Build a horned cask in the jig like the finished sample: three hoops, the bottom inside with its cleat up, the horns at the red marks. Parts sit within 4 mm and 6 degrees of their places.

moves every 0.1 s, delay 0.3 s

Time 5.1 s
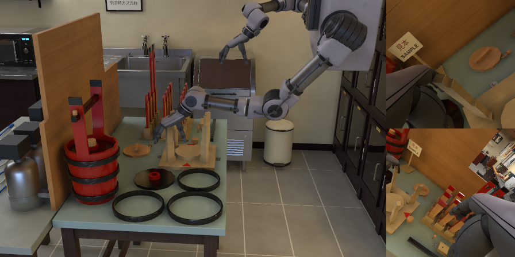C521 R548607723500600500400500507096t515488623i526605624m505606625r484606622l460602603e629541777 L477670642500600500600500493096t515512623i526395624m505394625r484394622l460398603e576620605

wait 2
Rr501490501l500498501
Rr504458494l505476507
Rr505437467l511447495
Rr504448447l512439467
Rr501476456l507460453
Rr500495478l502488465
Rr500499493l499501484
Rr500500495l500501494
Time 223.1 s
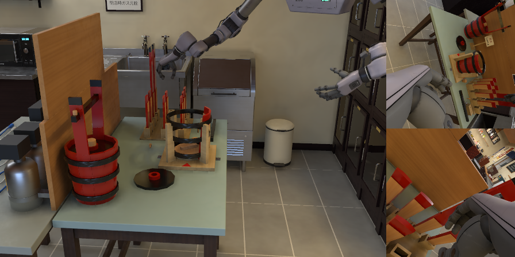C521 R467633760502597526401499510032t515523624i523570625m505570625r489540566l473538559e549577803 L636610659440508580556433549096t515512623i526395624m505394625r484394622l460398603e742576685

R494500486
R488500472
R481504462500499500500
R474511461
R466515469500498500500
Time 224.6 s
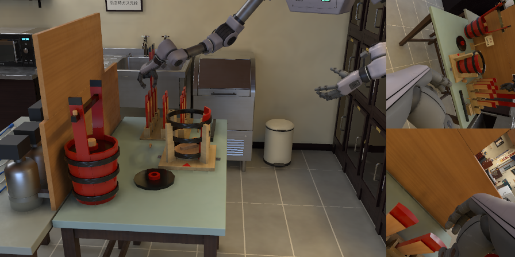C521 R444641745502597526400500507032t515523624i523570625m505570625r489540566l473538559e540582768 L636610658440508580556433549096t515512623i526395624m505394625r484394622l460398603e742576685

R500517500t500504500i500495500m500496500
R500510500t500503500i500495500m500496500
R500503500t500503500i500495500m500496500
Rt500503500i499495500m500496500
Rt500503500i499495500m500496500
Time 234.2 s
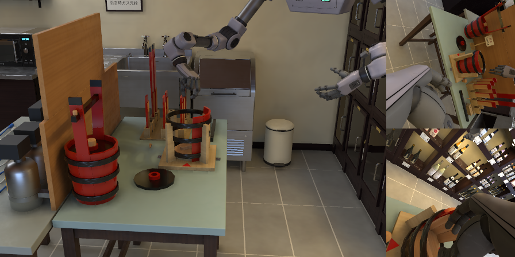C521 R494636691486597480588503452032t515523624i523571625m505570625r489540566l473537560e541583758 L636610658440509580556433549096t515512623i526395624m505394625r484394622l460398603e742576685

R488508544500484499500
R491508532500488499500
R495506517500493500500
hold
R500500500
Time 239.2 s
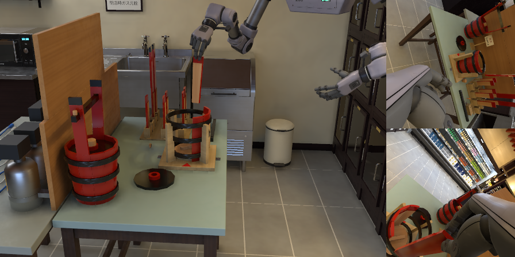C521 R507593694471596496466486407003t514535624i521553626m505553625r488543556l472540550e565595773 L636610658440508580556433549096t515512623i526395624m505394625r484394622l460398603e742576685

hold
R500500500501500501500
hold
hold
R499503500
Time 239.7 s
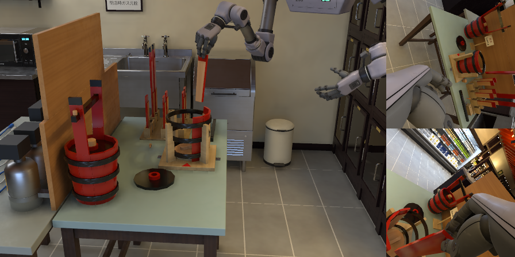C521 R511591688472596502445486418003t515535624i521553626m505553625r488543556l472540550e584599748 L636610658440508580556433549096t515512623i526395624m505394625r484394622l460398603e742576685

R498505501498499499500
R498505501497498499500
R498507501
R498519499
R498532498499500500500
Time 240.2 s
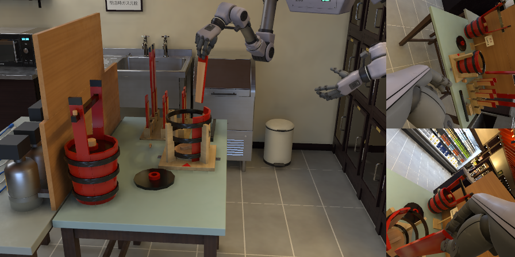C521 R511592688472596502445485418003t515535624i521553626m505553625r488543556l472540550e584599749 L636610658441509580556433549096t515512623i526395624m505394625r484394622l460398603e742576685

R498543497
R498551496
R497553496500500500500
R497552496
R498547496
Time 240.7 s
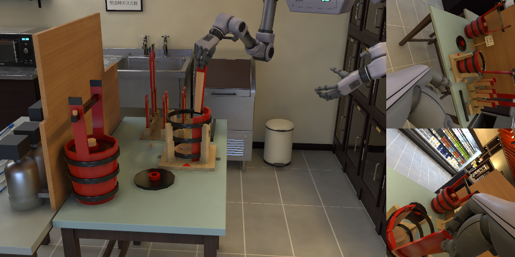C521 R510606687472596500446484417003t515535624i521553626m505553625r488543556l472540550e586600757 L636610658441508580556433549096t515512623i526395624m505394625r484394622l460398603e742576685

R499541496
R499533497500500500500
R499523498t506538480i498476488m500484491
R499512499501500499500
R500504499502500499500
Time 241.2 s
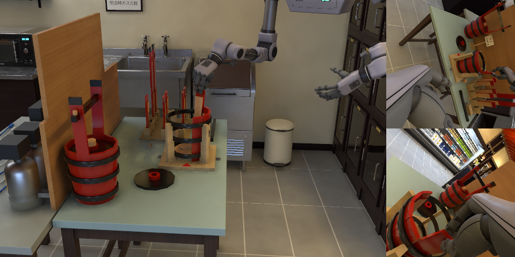C521 R509632685473596500446484417003t515535624i521553626m505553625r488543556l472540550e591600762 L636610658441509580556433549096t515512623i526395624m505394625r484394622l460398603e742576685

R500501499502500499500
R500501499
R500504499501500499500
R500508499
R500513499499500500500
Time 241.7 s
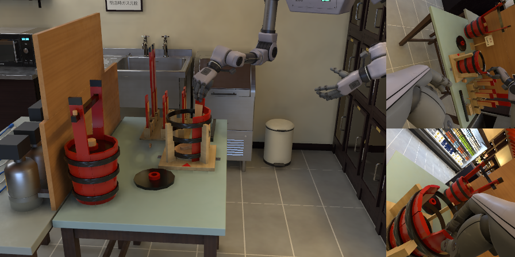C521 R509639685474597502445487417003t515535624i521553626m505553625r488543556l472540550e590600761 L636610658440508580556433549096t515512623i526395624m505394625r484394622l460398603e742576685

R500516499499500501500
R500515499499500501500
R500512498
R500507500
hold
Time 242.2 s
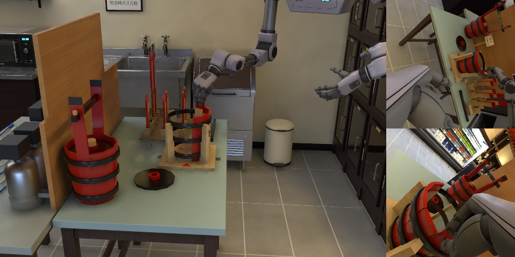C521 R509644684474597502445487417003t515535624i521553626m505553625r488543556l472540550e590600760 L636610658440508580556433549096t515512623i526395624m505394625r484394622l460398603e742576685

hold
R501501501t503520493i499487495m500491496
Rt500501500i500499500m500499500
R501501501t500499500i500501500m500501500
hold
R501501501t500500499i500501499m500501499
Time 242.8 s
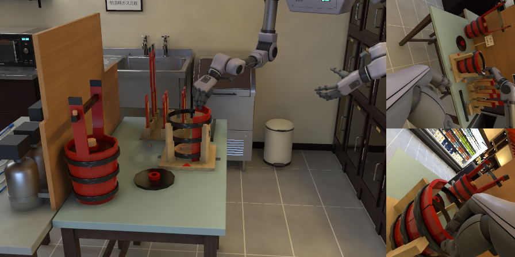C521 R509647684474596501446486417004t515534624i521554626m505554626r488543556l472540550e591600760 L636610658440508580556433549096t515512623i526395624m505394625r484394622l460398603e742576685

R501498501t500499499
R501487502t500496499i500504499m500505499
R501477503500499500500t500493500i501511499m500509499r500498505l500499504
R500474505500497500500t500491501i501515499m500513500r500497506l501497505
R498477510500493499500t500492501m500511501r500498507l501498506
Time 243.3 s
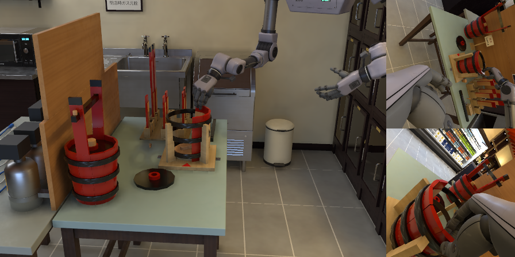C521 R509647684474597501446486417009t515532624i521557626m505557626r488543556l472540550e591600761 L636610658440508580556433549096t515512623i526395624m505394625r484394622l460398603e742576685

R495484521500485498500i501506500r500499505l500499505
R492492531500477497500t500499500i500501500m500502500r500500504l500500504
R490497536501473496500
R490498536501473496500r500500502
R490499536501473496500
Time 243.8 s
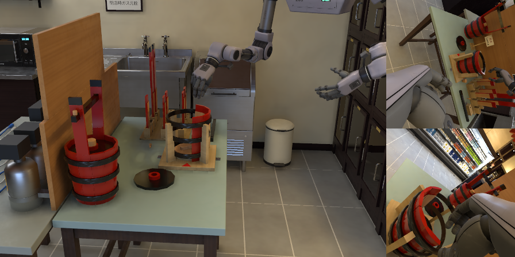C521 R508635691475597497460487409034t515522624i523571625m505571626r489540564l473538557e586600769 L636610658441509580556433549096t515512623i526395624m505394625r484394622l460398603e742576685

R490500536501474496500
R489501535501475496500
R490501535502474496500
R489501537503473497500
R488501538503473497500
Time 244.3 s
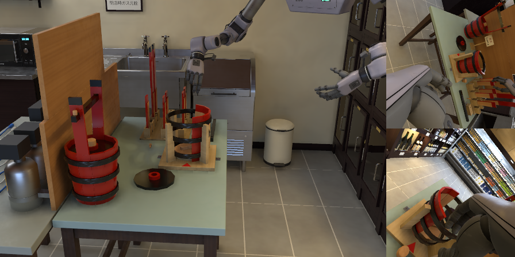C521 R503635710484598490509491401033t515523624i523571625m505570625r489540566l473538559e556582802 L636610658441508580556433549096t515512623i526395624m505394625r484394622l460398603e742576685

R488502539503471497500
R488501538503471497500
R489502538503471498500
R488503539504471498500
R489505539504471499500
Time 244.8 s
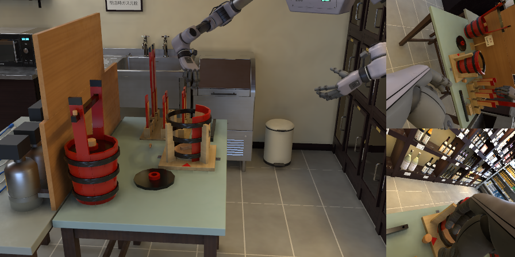C521 R497636730494599490557495418033t515523624i523571625m505570625r489540566l473538559e538563808 L636610658440508580556433549096t515512623i526395624m505394625r484394622l460398603e742576685

R490505537504471499500
R490506539505471500500
R490506537505472501500
R492507531505476501500
R494508523504481501500
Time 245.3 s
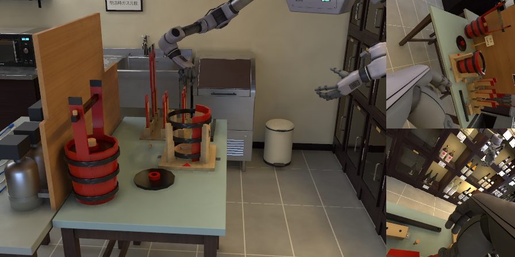C521 R492638751500600494592497460033t515523624i523571625m505570625r489540566l473538559e533565799 L636610658440508580556433549096t515512623i526395624m505394625r484394622l460398603e742576685

R497505512502490501500
hold
R499501501
R500501500501500500500
hold
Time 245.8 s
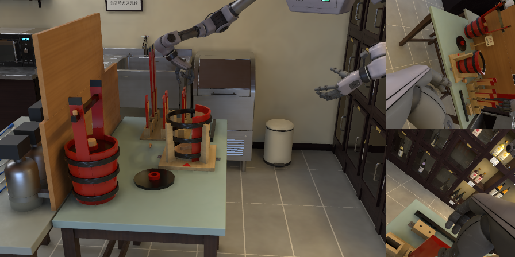C521 R488641764500600499600500492033t515523624i523571625m505570625r489540566l473538559e533569793 L636610658440508580556433549096t515512623i526395624m505394625r484394622l460398603e742576685

R500501500t500501500m500498500
R500509500t500505500i500496500m500495500
R500517499
R500519499t500504500m500495500
R500517500t500504500i500496500m500495500
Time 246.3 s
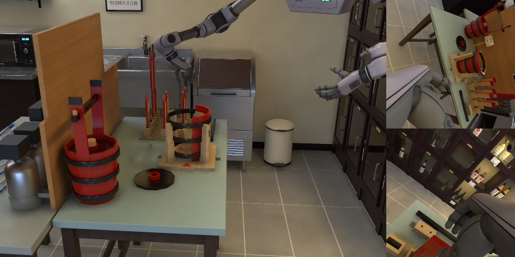C521 R488642764500600500600500492032t515523624i523571625m505570625r489540566l473538559e533569792 L636610658440508580556433549096t515512623i526395624m505394625r484394622l460398603e742576685

R500510500t500504500m500495500
Rt500504500i500497500m500495500
Rt500504500i500496500m500495500
Rt500504500m500495500
Rt500504500i500496500m500495500
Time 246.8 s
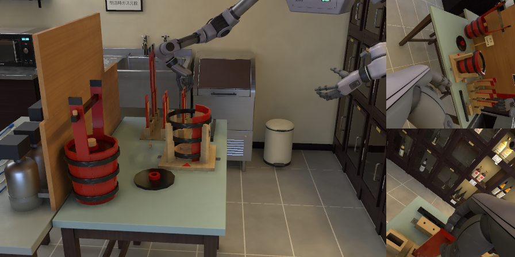C521 R488649763500600500600500492018t515530624i522565625m505561625r489540566l473538559e534573785 L636610658440508580556433549096t515512623i526395624m505394625r484394622l460398603e742576685

Rt500504500i500496500m500495500
Rt500499500i500496500m500500499
Ri500496500
Ri500496500
Ri500496500
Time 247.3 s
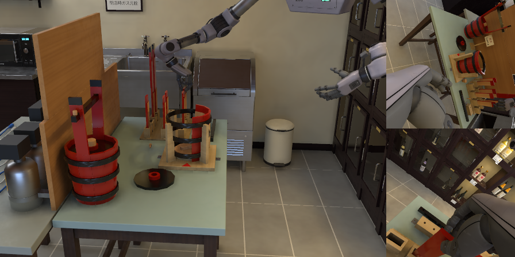C521 R488649763500600500600500492008t515534625i522559625m505556626r489540566l473538559e534573785 L636610658440508580556433549096t515512623i526395624m505394625r484394622l460398603e742576685

Ri500495500
Rt501516496i500494498m500495498r500500499l500500499
Rt503530487i499488494m500488494r500500497l500500498
Rt506540479i499483490m500483490l500500497
Rt506537480i498481490r500500497
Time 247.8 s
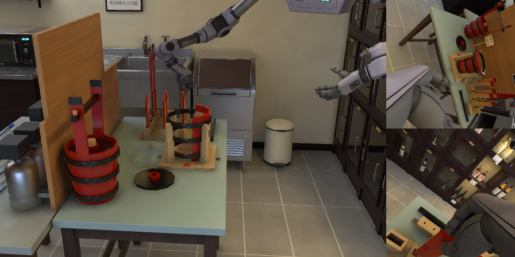C521 R488649763500600500600500492009t515532625i521555626m505557625r489540566l473538559e534573785 L636610658440508580556433549096t515512623i526395624m505394625r484394622l460398603e742576685

Ri498479490m500482490r500500497l500500498
Rl500500498
Rr500500497l500500498
hold
R499491500t506535481r500501497l500501498
